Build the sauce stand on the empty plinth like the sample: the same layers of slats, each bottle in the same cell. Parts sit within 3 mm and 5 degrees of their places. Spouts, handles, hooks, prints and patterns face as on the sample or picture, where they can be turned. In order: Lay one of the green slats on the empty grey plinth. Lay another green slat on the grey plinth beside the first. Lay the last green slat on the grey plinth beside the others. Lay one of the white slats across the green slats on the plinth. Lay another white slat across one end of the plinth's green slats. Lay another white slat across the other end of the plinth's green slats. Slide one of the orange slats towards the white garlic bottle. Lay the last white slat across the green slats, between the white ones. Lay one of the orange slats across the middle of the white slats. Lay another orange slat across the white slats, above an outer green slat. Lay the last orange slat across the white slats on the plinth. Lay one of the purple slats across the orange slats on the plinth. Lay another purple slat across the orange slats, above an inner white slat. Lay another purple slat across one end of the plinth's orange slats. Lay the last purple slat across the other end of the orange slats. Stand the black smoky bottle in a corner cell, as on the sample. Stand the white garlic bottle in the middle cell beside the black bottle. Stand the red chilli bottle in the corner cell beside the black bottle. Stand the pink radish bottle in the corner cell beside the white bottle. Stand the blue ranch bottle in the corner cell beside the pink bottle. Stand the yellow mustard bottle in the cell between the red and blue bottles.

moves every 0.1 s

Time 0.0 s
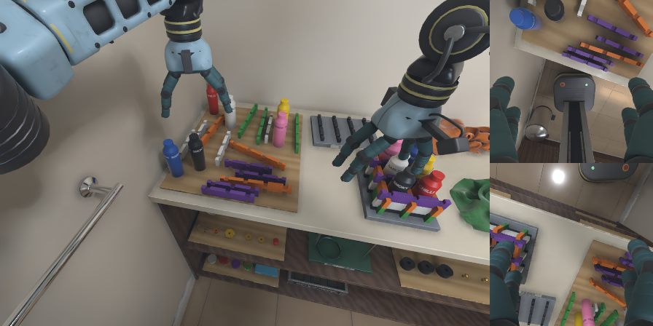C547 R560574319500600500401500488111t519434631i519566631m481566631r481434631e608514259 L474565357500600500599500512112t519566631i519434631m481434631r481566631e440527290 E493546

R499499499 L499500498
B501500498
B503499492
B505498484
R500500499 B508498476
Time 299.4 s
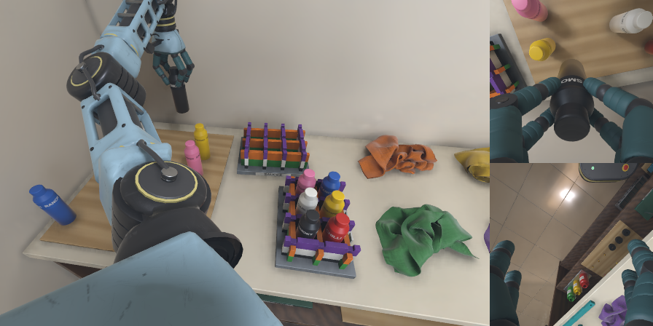C546 R605574204500600500454500589111t519434631i519566631m481566631r481434631e566514137 L449575413500600500407500537021t519520630i519482630m481479630r481522630e440548342 E562545

Li502519492m502521491r502478491
Li502519492m502521491r502478491
Li502519492m502521491r502478491
L502498498i502519492m502521491r502478491
L507499498i502519492m502521491r502478491
L516499497500501500500i502519492m502521491r502478491
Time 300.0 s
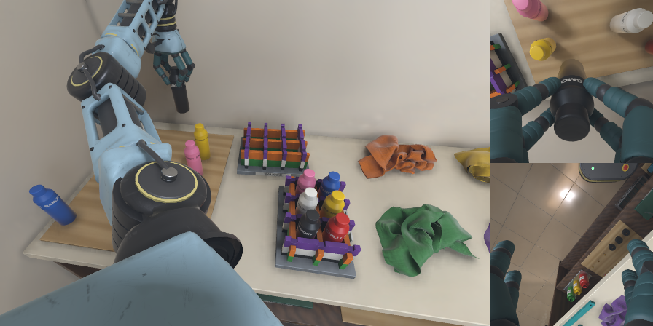C546 R605574204500600500454500589111t519434631i519566631m481566631r481434631e566514137 L450575413500600500407500537021t519520630i519482630m481479630r481522630e441548342 E562545

L531501496i502519492m502521491r502478491
L545501496500502500500i502519492m502521492r502478491
L557502496i502519492m502521492r502478491
L564503495500502499500i502519492m502521492r502478491
L567504495500503499500i502519492m502521491r502477490
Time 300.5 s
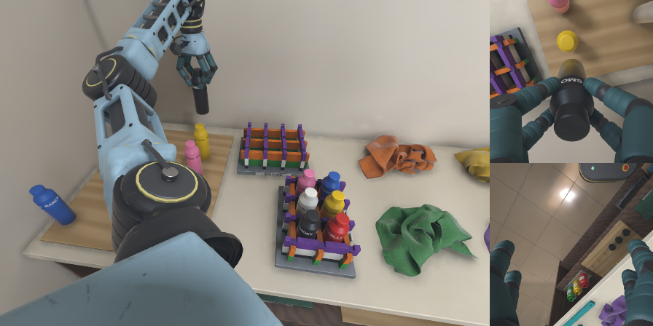C546 R605574204500600500454500589111t519434631i519566631m481566631r481434631e566514138 L469576412499600500408500539021t519520630i519482630m481479631r481522630e445550345 E562545

L568505495i502519492m502521491r502477490
L567507495500503499500t499489497i502519492m502521491r502478491
Re500500500 L567509495i502519492m502521491r502478491e537510513
L566512495501503500500i502519492m502521491r502478491
L561515495i502519492m502521491r502478491
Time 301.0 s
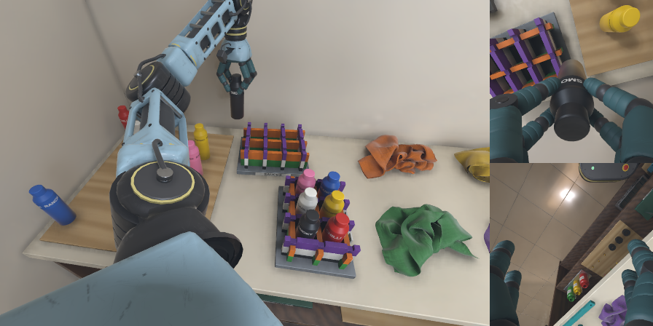C546 R604574204500600500454500589111t519434631i519566631m481566631r481434631e566514137 L497580410500600500409500542021t518520630i519482630m481479630r481522630e460555351 E562545

L549521495501502499500i502519492m502521491r502478491
L535524496500501499500i502519492m502521491r502478491
L518522497i502519492m502521491r502478491
L507516498i502519492m502521491r502478491
L501509498i502519492m502521491r502478491
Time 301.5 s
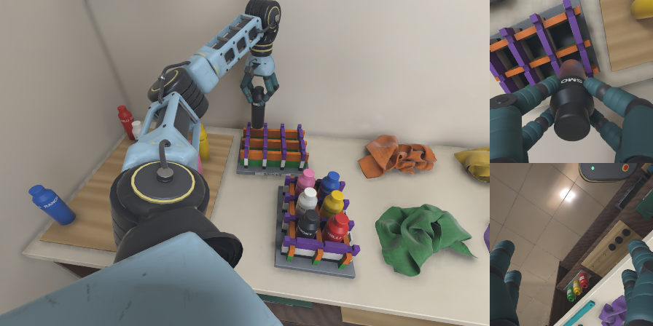C546 R604574204500600500454500589111t519434631i519566631m481566631r481434631e566514137 L512589409500600500410500544022t518520630i519482630m481479630r481522630e466558352 E562545

Li502519492m502521491r502478491
Li502519492m502521491r502478491
Li502519492m502521491r502478491
Li502519492m502521492r502478491
Li502519492m502521492r502477491
L498501498i502519492m502521491r502477491
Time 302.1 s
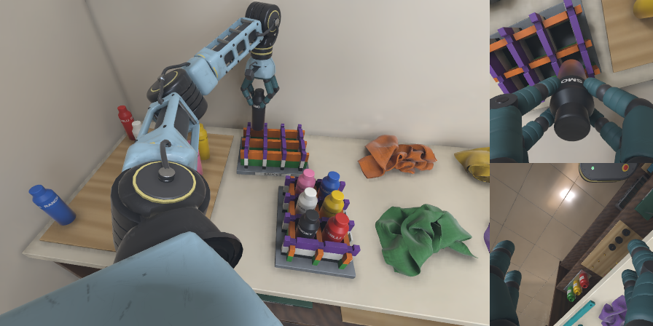C546 R604574204500600500454500589111t519434631i519566631m481566631r481434631e566514137 L512591409500600500410500544022t518520630i519482630m481479630r481522630e466558352 E562545

L498505498i502519492m502521491r502477491
L498510498501499500500i502519492m502521491r502477491
L499513498i502519492m502521492r502477491
L499520498i502519492m502521492r502477491
L499526498i502519492m502521491r502477491
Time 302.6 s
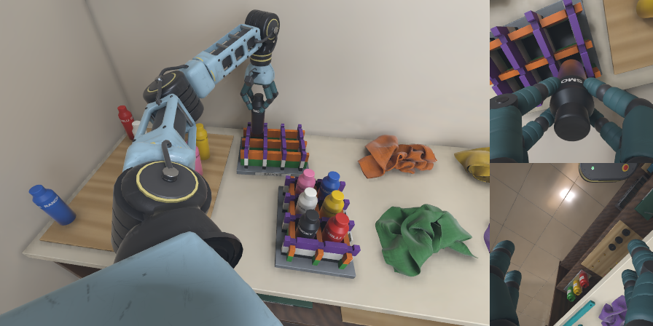C546 R604574204500600500454500589111t519434631i519566631m481566631r481434631e566514137 L512596409500600501410500543022t518520630i519482630m481479630r481522630e464559351 E562545

L499533498i502519492m502521491r502477491
L499537498i502519492m502521491r502477490
L499534498i502519492m502521491r502477490
L499529498i502519492m502521491r502477490
L500521498i502519492m502521491r502477490
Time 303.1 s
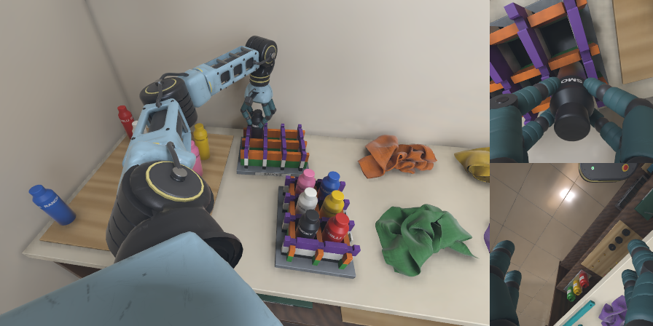C546 R604574204500600500454500589111t519434631i519566631m481566631r481434631e566514137 L511610409500600500410500543022t518520630i519482630m481479630r481522630e461561351 E562545

L500514498i502519492m502521491r502477490
L500507498i502519493m502521492r502477491
Li502519493m502521492r502477491
Li502519492m502521491r502477490
Li502519492m502521492r502477491
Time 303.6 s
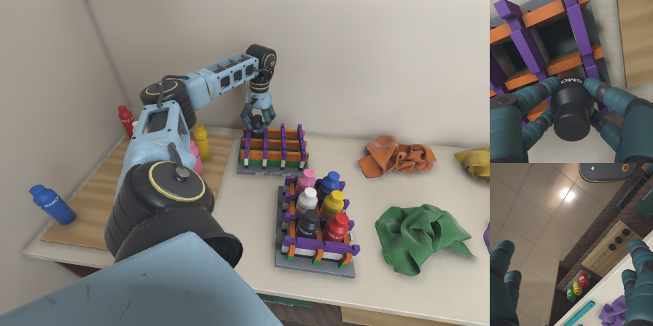C546 R604574204500600500454500589111t519434631i519566631m481566631r481434631e566514138 L512614409500600501410500543022t518520630i519482631m481479630r481522630e461562351 E562545

Li502519492m502521492r502477491
Li502519492m502521492r502477491
L499501499t500493498i501513496m501514496r501485495
Lt500498499i500503499m500503499r500496499
Lt500502500i500498500m500499500r500501500
Lt500504500i500497500m500497500r500503500
Lt500505500i500496500m500496500r500504500
hold
Li500497500m500497500
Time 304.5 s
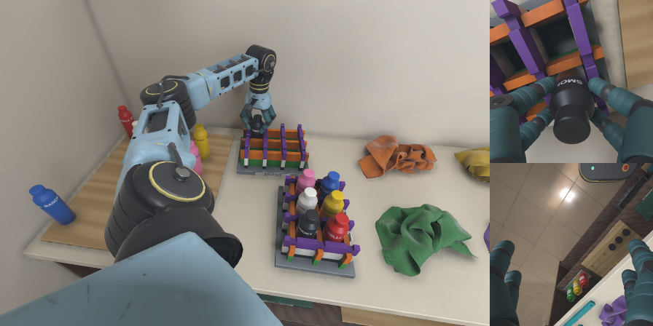C546 R604574204500600500454500589111t519434631i519566631m481566631r481434631e566514137 L511615409500600501410500543032t519525630i519477631m481475631r481526630e461562351 E562545

Li500496500m500499500r500499500
L500496499t500501500m500499500r500500501
L500490499i500497500
L500481499m500499500r500501500
L498465498t500501501
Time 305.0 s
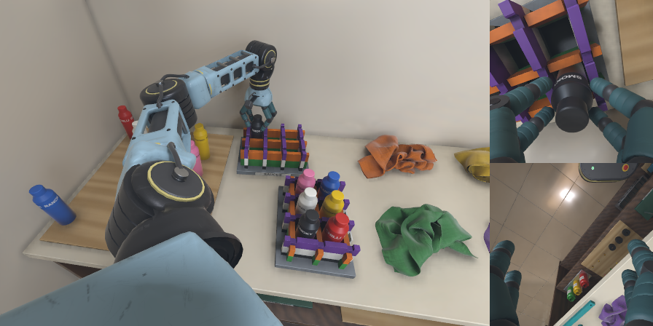C546 R604574204500600500454500589111t519434631i519566631m481566631r481434631e566514137 L512611409500600501410500543037t519527630i519473631m481473631r481527631e461562351 E562545

L496451498500501500500
L491442498500503500500
L485445497500505500500
L474460497500508501500
L463476497500510501500
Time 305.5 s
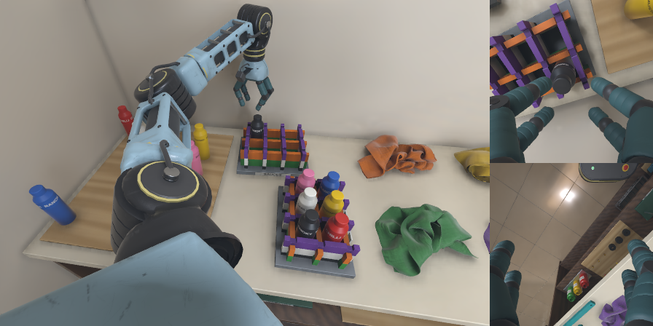C546 R604574204500600500454500589111t519434631i519566631m481566631r481434631e566514138 L506591409500600501413500549038t519527631i519473631m481473631r481527631e461558351 E562545

L453490497500513500500
L447497496500515500500
L446500495500516500500
L448500495499515500500
L451500496499514500500
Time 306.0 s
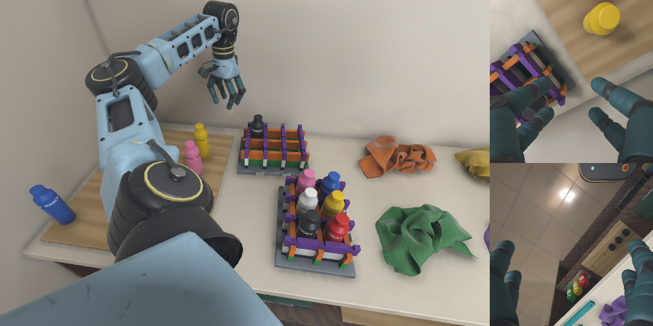C546 R604574204500600500454500589111t519434631i519566631m481566631r481434631e566514138 L484590408500600501425500567038t519527631i519473631m481473631r481527631e445550345 E562545

L454501496500514500500
L455501496500513500500
L456501496500513501500e480491484
L456501496500512501500e482494485
L457501496500512500500
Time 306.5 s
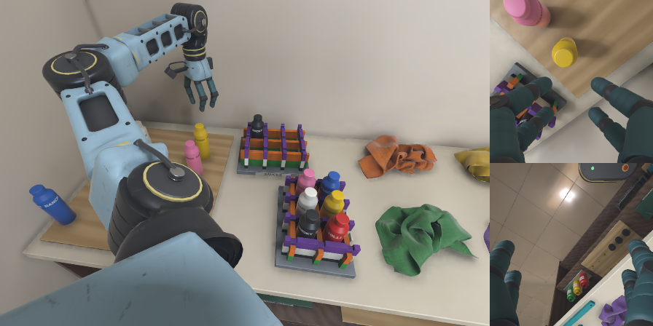C546 R605574204500600500454500589111t519434631i519566631m481566631r481434631e566514138 L465591407500600501440500580038t519527631i519473631m481473631r481527631e435545338 E562545

L458502496500512500500
L459502496500512500500
L460502497500512501500
L461502497500511501500
L461502497500511501500
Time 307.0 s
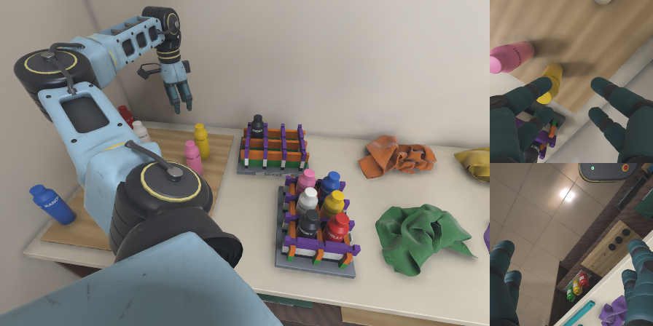C546 R605574204500600500454500589111t519434631i519566631m481566631r481434631e566514138 L448592407500600500455500589038t519527631i519473631m481473631r481527631e430542333 E562545

L461502496500511500500
L462502496500511500500
L462503497500511500500
L463504497500511501500
L464504497500511501500
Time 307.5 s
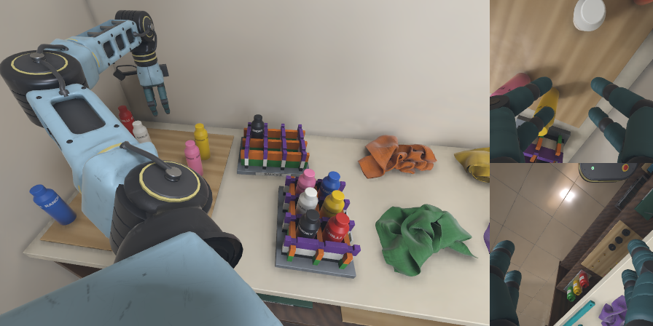C546 R605574204500600500454500589111t519434631i519566631m481566631r481434631e567514138 L432594406500600500470500595038t519527631i519473631m481473631r481527631e427542330 E562545

L464504496501511500500e495504497
L464505496501510500500e495507497
L464506497501510500500
L465509497500510501500
L465513497500510501500
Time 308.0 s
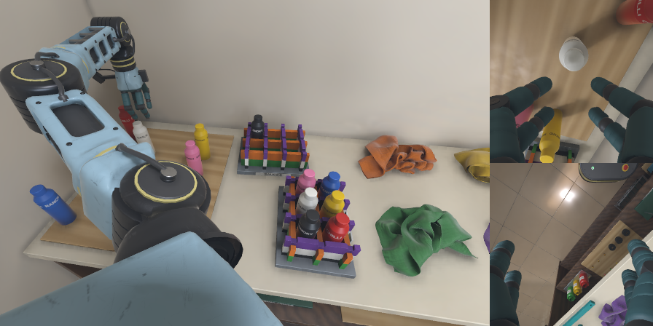C546 R605574204500600500454500589111t519434631i519566631m481566631r481434631e567514138 L417597405501600500485500599038t519527631i519473631m481473631r481527631e426544329 E562545

L469517497500509501500
L479518498500506501500
L489515498
L497509498
hold
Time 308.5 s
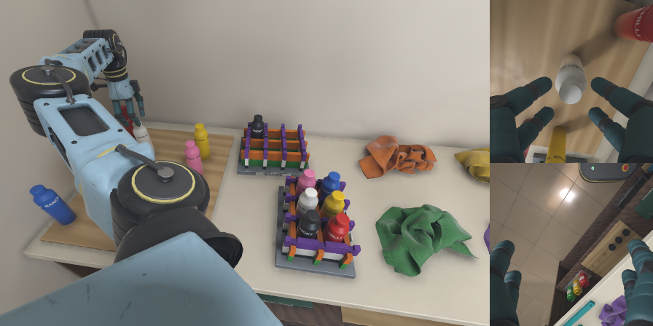C546 R605574204500600500454500589111t519434631i519566631m481566631r481434631e567514138 L410604405500600500492500600038t519527631i519473631m481473631r481527631e426547330 E562545

hold
L500499499
hold
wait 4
L500498499
hold
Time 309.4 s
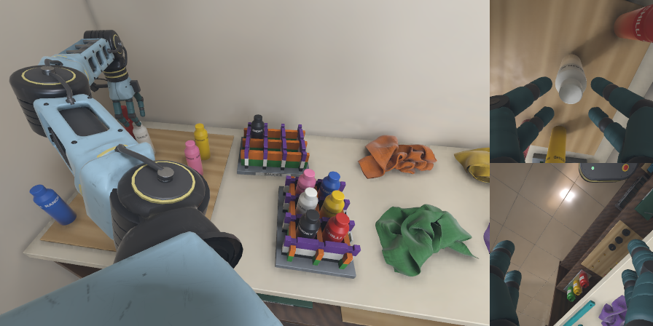C546 R605574204500600500454500589111t519434631i519566631m481566631r481434631e567514138 L410603405500600500492500600038t519527631i519473631m481473631r481527631e426547330 E562545

hold
hold
L500503498
L501508498501501500500
L501515498
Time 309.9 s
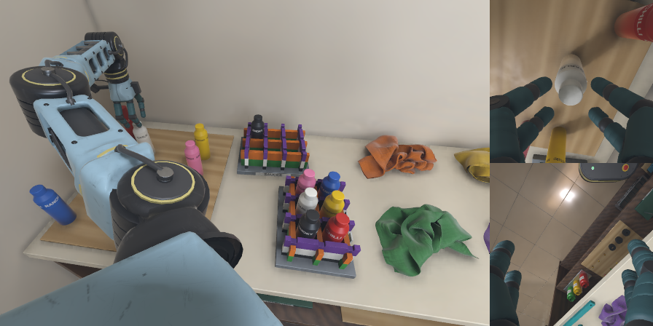C546 R605574204500600500454500589111t519434631i519566631m481566631r481434631e567514138 L411605405500600500492500600038t519527631i519473631m481473631r481527631e426547330 E562545

L500521498
L500524498
L500524499
L500519499
L500513498
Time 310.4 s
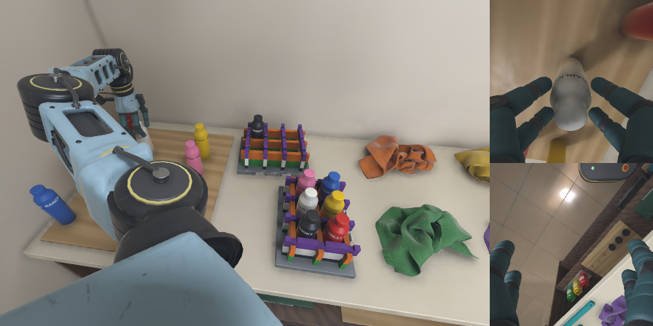C546 R605574204500600500454500589111t519434631i519566631m481566631r481434631e567514138 L411615405500600500493500600038t519527631i519473631m481473631r481527631e426550330 E562545

L500506498
hold
hold
hold
Lt500495500i500505500m500504500r500496500
hold
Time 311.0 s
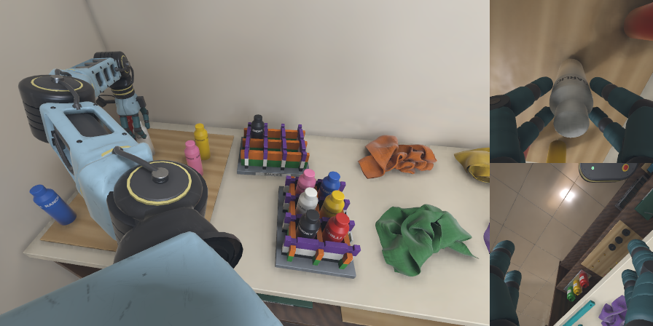C546 R605574204500600500454500589111t519434631i519566631m481566631r481434631e567514138 L411616405500600500493500600034t519525631i519475631m481474631r481526631e426550330 E562545

Lt500494500m500504500r500496500
Lt500495500i500505500m500504500r500496500
Lt500499499i500499500m500504500r500496500
Li500499500m500499500r500496500
Lt500495499i500506499m500505499r500496499
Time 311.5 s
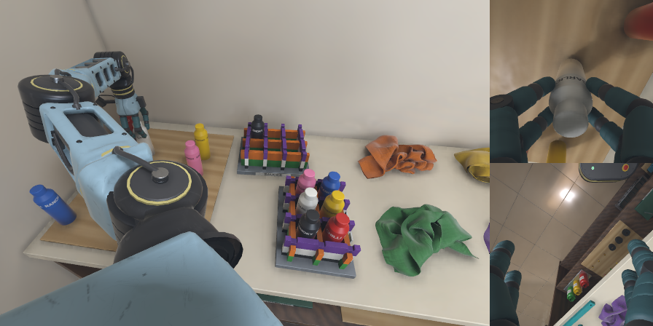C546 R605574204500600500454500589111t519434631i519566631m481566631r481434631e567514138 L411616405500600500493500600030t519522631i519476631m481476631r481522631e426550330 E562545

Lt500489497i500516495m500513496r500488496
Lt500488497i500519494m500518494r500485495
Li500517494
Lm500515495
hold
L500496499
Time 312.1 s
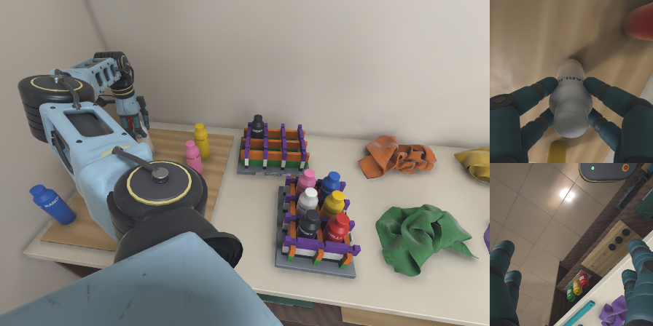C546 R605574204500600500454500589111t519434631i519566631m481566631r481434631e567514138 L411616405500600500493500600024t519519631i519479631m481479630r481521630e426550330 E562545

L500490499
L504480501500501500500
L511470504500502500500
L520464508500503500500
L528463511500504500500m500516495r500485495
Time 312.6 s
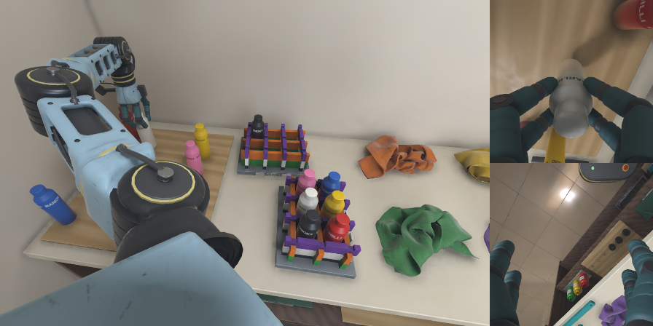C546 R605574204500600500454500589111t519434631i519566631m481566631r481434631e567514138 L415606407500600500495500600024t519519631i519479631m481479630r481521630e427547331 E562545

L535465513500505499500t500488496i500519493m500518494r500483494e512497512
L539468514500506499500t500487495i500521492m500520492r500481492
L542471513500507499500t500486495i500522491m500521492r500480492
L543473511500507500500t499486495
L545475508500507500500
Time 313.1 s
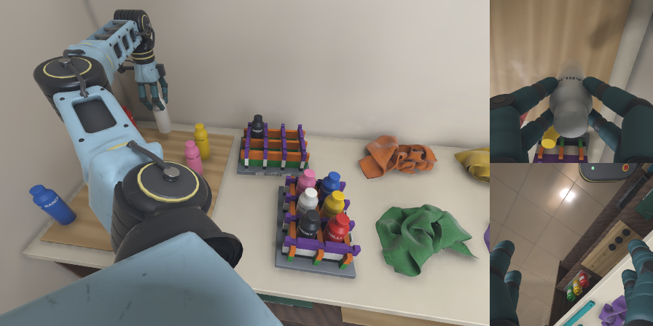C546 R605574204500600500454500589111t519434631i519566631m481566631r481434631e567514137 L432593413500600500504500600023t519519630i519479631m481480630r481520630e432546336 E562545

L545476506500507500500
L545478504500507499500
L544479503500507499500
L543481501500506499500
L542482500500506500500
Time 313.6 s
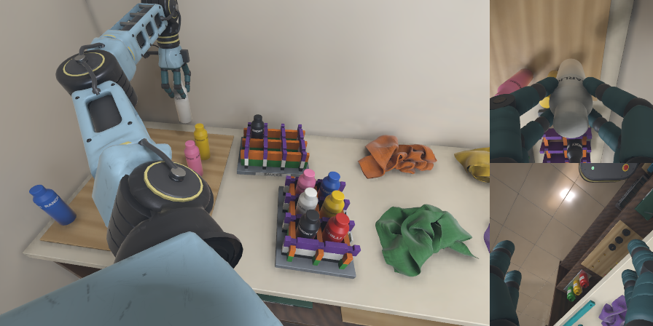C546 R605574204500600500454500589111t519434631i519566631m481566631r481434631e566514137 L451584415500600500514500599023t519519630i519479631m481480630r481520630e438546340 E562545

L539483498500506500500
L537484497501506500500
L534486497501505499500
L531487496500505499500
L528489496500504499500
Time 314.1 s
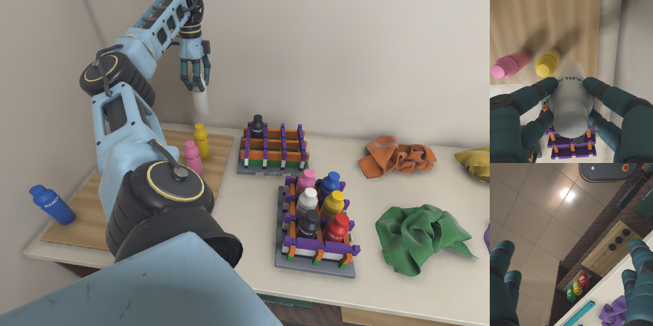C546 R605574204500600500454500589111t519434631i519566631m481566631r481434631e566514137 L466579414500600500522500598023t519519630i519479631m481480630r481520630e444548344 E562545

L525490496500504500500
L521491496500503500500
L516492496500503500500
L509495496e508504504
L510496497500502500500e506505503
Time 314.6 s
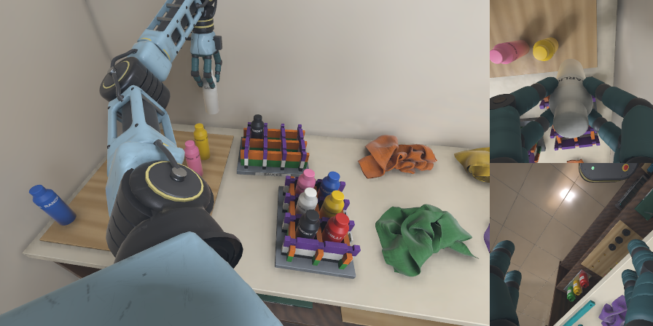C546 R604574204500600500454500589111t519434631i519566631m481566631r481434631e566514137 L474576413500600500526500597023t519519630i519479631m481480630r481520630e449551347 E562545

Re500499501 L514494497500502500500e497467495
L519492496500503500500e498458493
L526488496500504500500
L539482495501506500500
L546483494501507500500
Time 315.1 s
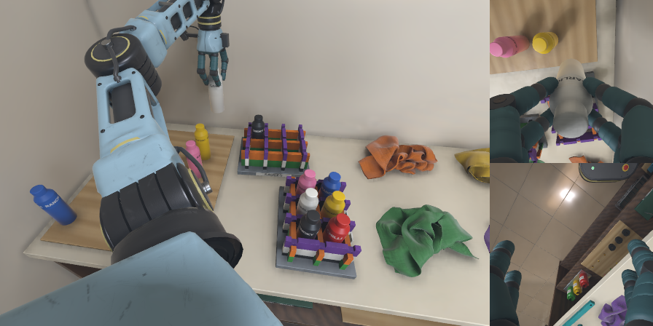C546 R605574204500600500454500589111t519434631i519566631m481566631r481434631e567514137 L481574412499600500529500596023t519519630i519479631m481480630r481520630e450541345 E562545

L541487494500506499500
L535488495500505499500
L533488495500505499500
L536487494500506499500
L540488493501507499500
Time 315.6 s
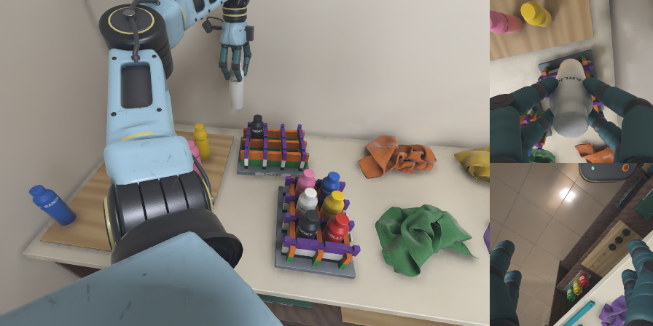C546 R604574204500600500454500589111t519434631i519566631m481566631r481434631e566514137 L496569410499600499537501593023t519519630i519479631m481480630r481520630e458532346 E562545

L546490493501507499500
L550493493500507499500
L553502494500508499500
L555512495500509499500
L549527497500508499500
